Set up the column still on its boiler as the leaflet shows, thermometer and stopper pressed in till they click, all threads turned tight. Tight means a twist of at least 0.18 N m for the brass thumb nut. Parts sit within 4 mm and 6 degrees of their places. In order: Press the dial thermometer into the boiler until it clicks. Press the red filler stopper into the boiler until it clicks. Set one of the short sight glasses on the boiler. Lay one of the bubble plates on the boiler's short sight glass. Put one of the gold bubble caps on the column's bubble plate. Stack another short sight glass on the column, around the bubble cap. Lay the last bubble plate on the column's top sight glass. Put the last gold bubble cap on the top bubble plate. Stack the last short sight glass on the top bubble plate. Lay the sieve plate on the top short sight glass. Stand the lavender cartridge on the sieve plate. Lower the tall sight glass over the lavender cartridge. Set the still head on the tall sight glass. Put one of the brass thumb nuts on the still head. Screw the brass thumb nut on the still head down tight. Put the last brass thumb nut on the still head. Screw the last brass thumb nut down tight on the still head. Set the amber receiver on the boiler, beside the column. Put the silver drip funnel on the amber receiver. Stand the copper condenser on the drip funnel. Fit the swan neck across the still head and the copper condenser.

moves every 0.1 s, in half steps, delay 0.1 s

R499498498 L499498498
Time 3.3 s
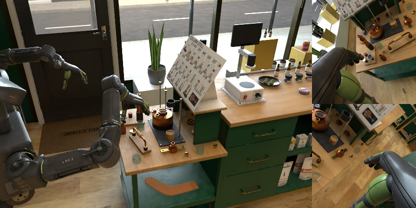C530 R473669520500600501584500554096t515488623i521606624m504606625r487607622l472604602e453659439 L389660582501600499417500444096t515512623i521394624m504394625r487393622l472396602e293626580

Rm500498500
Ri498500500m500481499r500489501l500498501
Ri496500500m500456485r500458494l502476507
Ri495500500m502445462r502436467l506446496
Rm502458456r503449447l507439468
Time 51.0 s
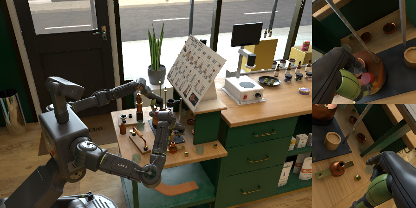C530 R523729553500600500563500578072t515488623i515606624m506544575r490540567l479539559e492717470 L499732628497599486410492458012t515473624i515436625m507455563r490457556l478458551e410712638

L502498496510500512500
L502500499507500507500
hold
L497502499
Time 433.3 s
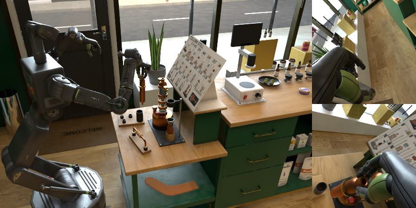C530 R479671631503600508555492583015t515529624i525559626m506559625r490543556l478542551e449680558 L385672735516598507411517457031t515485624i515422625m506457574r490460566l479461559e300679730

R536456441508508497500t504522493i497487495
R535456444508508497500
R537456443508510497500
R538454444506510498500
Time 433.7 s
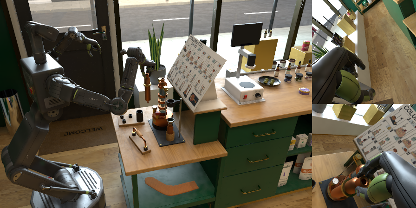C530 R487663619505599514559486579015t515529625i525559626m506559625r490543556l478542551e449676551 L385672735516599508411517457031t515485624i515422625m506457574r490460566l479461559e300679730

R537454447505510497500
R541450449505512497500
R544450457503512498500
R547448462502512499500
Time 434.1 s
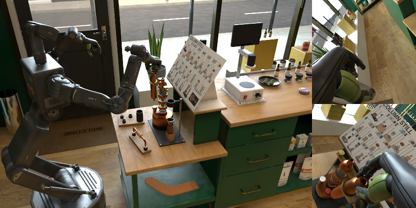C530 R496653608508598517566482573015t515529625i525559626m506559625r490543556l478542551e450670548 L385672734516598508411517457031t515485624i515422625m506457574r490460566l479461559e300679730

R549446468499512498500
R551446476496514501500
R556448483492514503500
R553454487490514507500
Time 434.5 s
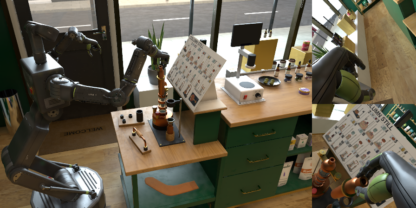C530 R508643602508599514572484567015t515529625i525559626m506559625r490543556l478542551e452657553 L385672734515599508411517457031t515485624i515422625m506457574r490460566l479461559e300679730

R548464490487514506500
R539480494487514506500i497486495m500491496
R530494495487512506500
R521510496489508505500
